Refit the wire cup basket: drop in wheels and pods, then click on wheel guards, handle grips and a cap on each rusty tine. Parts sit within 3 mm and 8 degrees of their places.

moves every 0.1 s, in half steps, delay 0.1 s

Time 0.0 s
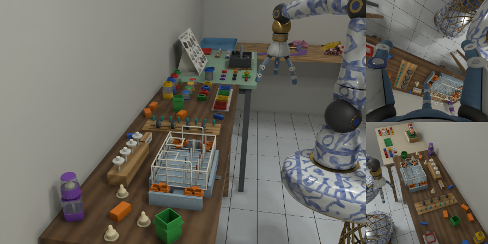C525 R595604588501600500476500403142t500418647i571541647m429541647e637529520

hold
R500494500
R500480500e500482500
R500464500e500464500
R500454500e500456500
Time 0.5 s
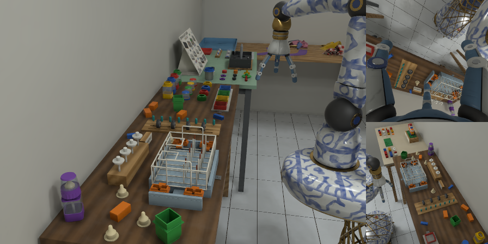C525 R595601588501600500476500403142t500418647i571541647m429541647e637528520

R500456500e500458500
R500466500e500458500
R500482500e500472500
hold
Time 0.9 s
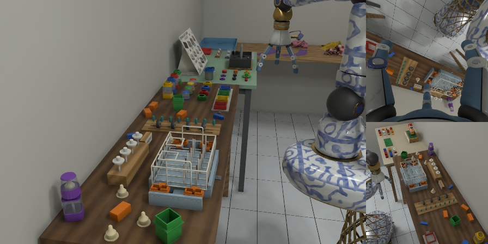C525 R595592588501600500476500403142t500418647i571541647m429541647e637517520

hold
hold
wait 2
B503500500
B509502500
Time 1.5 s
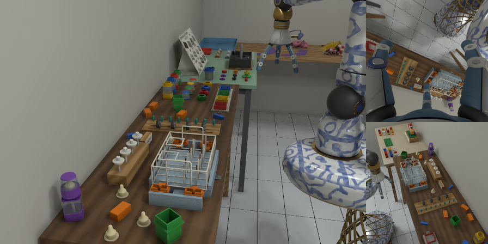C525 R595592588500600500476500403142t500418647i571541647m429541647e637517520

B518503500
B526504500
B533505500
B538507500
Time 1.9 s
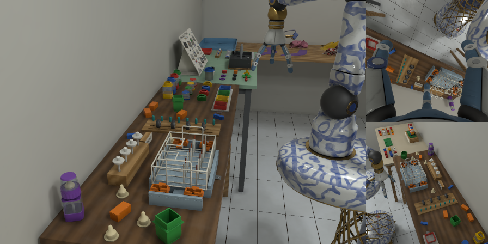C525 R588592589500600500476500403142t500418647i571541647m429541647e630517520

B542507500
B544507500
B545507500
B544508500
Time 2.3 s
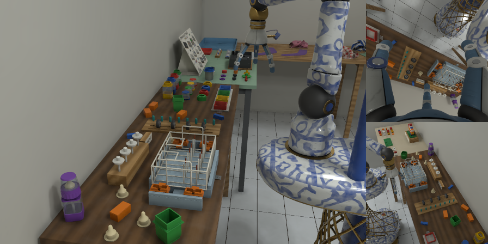C525 R568592590500600500476500403142t500418647i571541647m429541647e607517522

B540507500
B535506500
B529504500
B522503500
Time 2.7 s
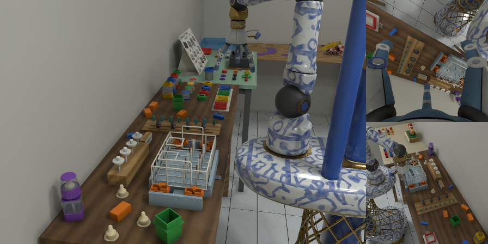C525 R550592591501600500476500403142t500418647i571541647m429541647e591517523

B514502500
hold
hold
hold
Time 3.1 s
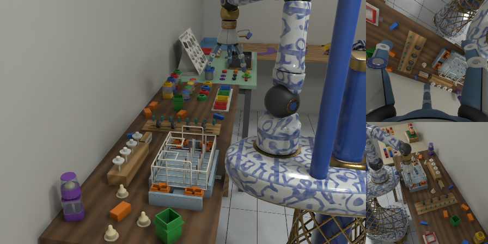C525 R545592592501600500476500403142t500418647i571541647m429541647e587517523

hold
hold
hold
hold
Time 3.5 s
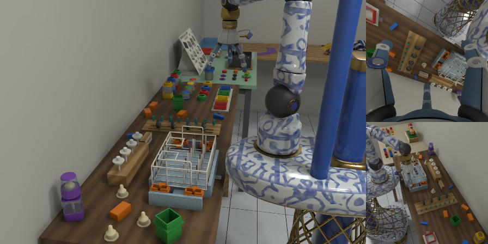C525 R546592592501600500476500403142t500418647i571541647m429541647e588517523

R497498502500504500500t500505500i495497500m505497500
R495500503500510500500t500511500i491495500m509495500
R490508503501518502500t500511500i490494500m510494500
R487520505501524502500t500509499i491495499m509495499
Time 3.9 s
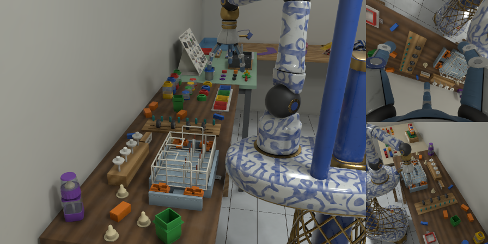C525 R545592592500600500471500404131t500426647i564537647m436537647e587517523

R483530507499528503500t500507500i491495500m509495500
R482538508499530503500t500505500i490494500m510494500
R482548508499536503500t500506500i490494500m510494500
R478554510499540503500t500507500i490494500m510494500
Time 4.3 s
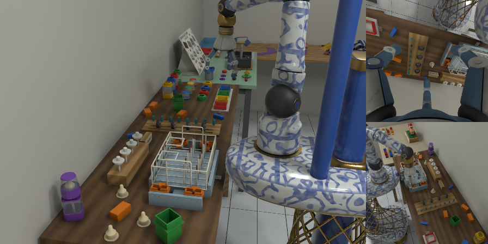C525 R541601594498600500447499415104t500436647i550529647m450529647e588519530

R476556511500542504500t500508500i490494500m510494500
R476558511500544504500t500508500i490494500m510494500
R475558509500544504500t500508500i490494500m510494500
R475558509499542503500t500508500i490494500m510494500
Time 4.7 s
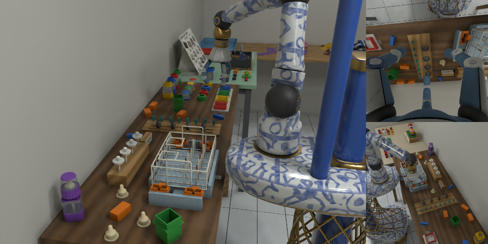C525 R536613596496600500426497433082t500445647i540523647m460523647e589521537

R476560511499544503500t500509500i495498500m505498500
R475560509500544504500t500511500i496498500m504498500
R477558508499544505500t500512500e480516534
R478558510498544504500t500505499i491495498m509495498
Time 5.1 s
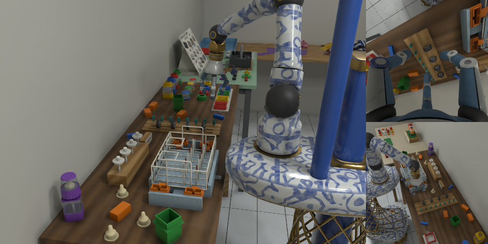C525 R531626598494600501408495461063t500458647i533519647m467519647e587525547

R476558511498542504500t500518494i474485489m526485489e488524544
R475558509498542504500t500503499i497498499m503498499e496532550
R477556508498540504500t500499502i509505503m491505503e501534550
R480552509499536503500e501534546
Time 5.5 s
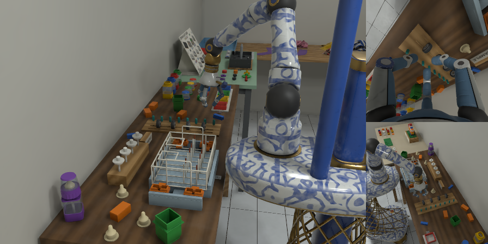C525 R526639601492600501401492492035t500469644i520511643m480511643e584531557

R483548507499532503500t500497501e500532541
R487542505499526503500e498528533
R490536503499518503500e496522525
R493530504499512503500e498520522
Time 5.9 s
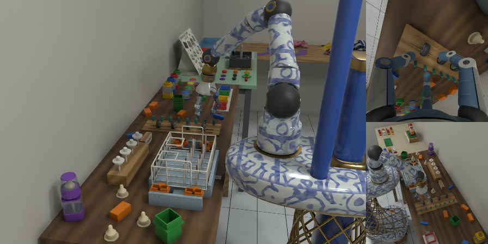C525 R522650602490599502402490515056t500464646i531518647m469518647e584539568

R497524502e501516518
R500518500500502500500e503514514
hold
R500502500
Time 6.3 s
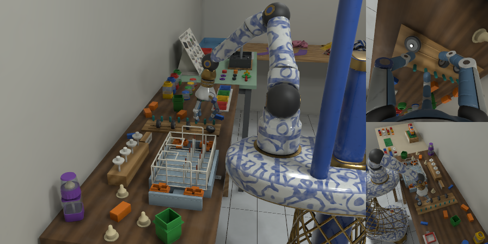C525 R522654603490599502402490518056t500464646i531518647m469518647e584542571

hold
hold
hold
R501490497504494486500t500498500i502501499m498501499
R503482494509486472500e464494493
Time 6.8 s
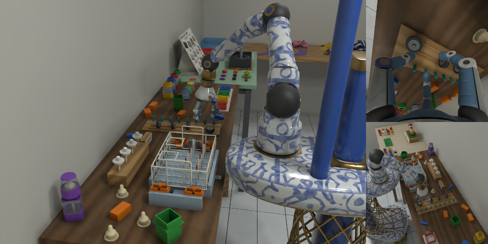C525 R521654603490599502402490518056t500464646i531518647m469518647e584542571

R501486490513476454500m499501500e449514511
R503496489513468438500i501500500e426538528
R503504489512466424500e403562539
R505510488511464418500e390586542
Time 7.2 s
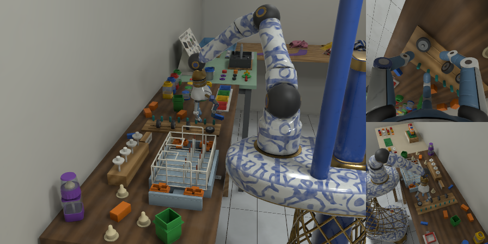C525 R523652601521597510402521502060t500462646i533519646m467519647e573545573

R505516488506466421500e389594531
R506520490501474428500
R505528493500484447500
R501532495501490469500
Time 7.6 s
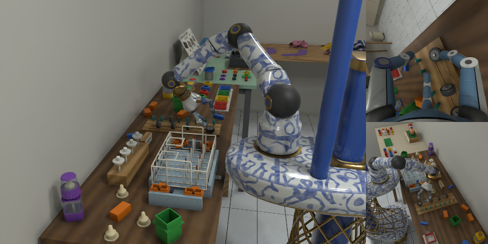C525 R525654599566572523430570483060t500462646i533519646m467519647e551563579

R502522496499494487500
R502508499500498496500
hold
hold
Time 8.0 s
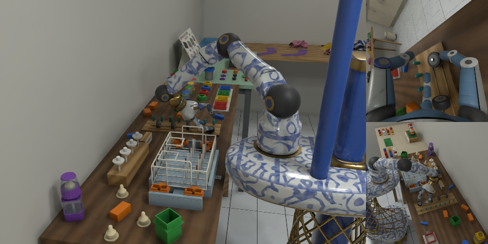C525 R526658599574561527442579480060t500462646i533519646m467519647e544570579

hold
R517512506
R532524512
R527530510
R509528504498500501500
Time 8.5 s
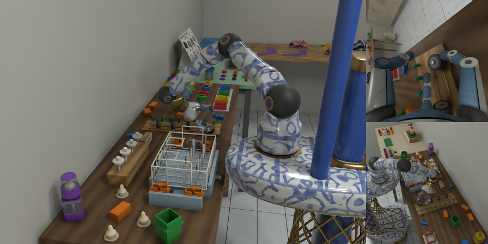C525 R530661600574561527442579480060t500462646i533519646m467519647e546571581

R502518499
hold
hold
Rm500502500
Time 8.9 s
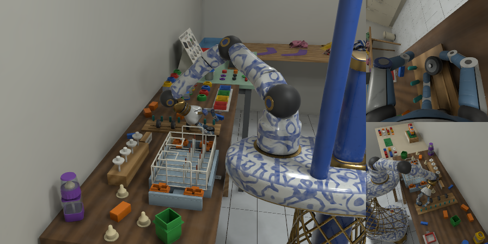C525 R531665600574562526442579479059t500462646i533518646m467518647e546573582

Rt500502500i498499500m503500500
Rt500508500i493497500m508497500
Rt500506500i495498500m504499500
Rt500504499i495497499m505497499
Rt500506498i491495497m510495497
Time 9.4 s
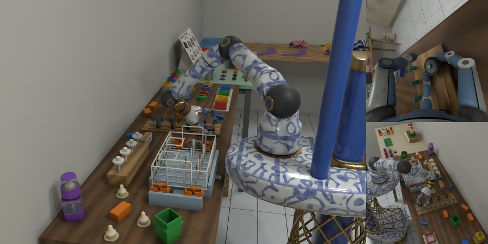C525 R531665600574562526442579479048t500468646i528516646m472516646e546573582

Rt500508498i489494497m512494496
Ri490495497
Rt500503499
hold
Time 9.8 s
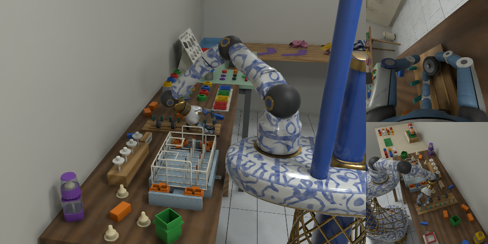C525 R531665600574562526442579479039t500476644i527512645m474512646e546573582

hold
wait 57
R500490500
R500478500
R500474500
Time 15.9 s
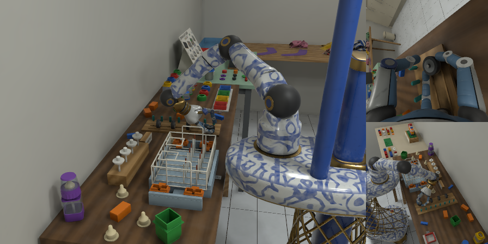C525 R531663600574562526442578479039t500476644i527512645m474512645e546572581

R500476500
R500486500
R500494500
hold
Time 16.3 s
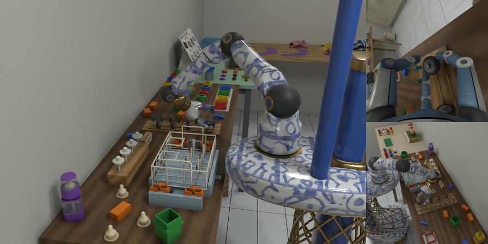C525 R531659600574562526442578479039t500476644i527512645m474512645e547569581

hold
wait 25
R499486489490496506500
R498472476477492513500
R500466459463486519500
